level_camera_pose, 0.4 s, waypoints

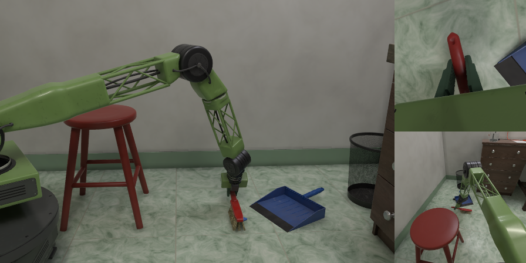R 156 781 1482, -2 88 47, 100 0 6, 21. Base. Camera 824, 0 31 95, 100 0 0
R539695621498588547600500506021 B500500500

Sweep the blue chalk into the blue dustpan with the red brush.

R537695619484589543594500535000
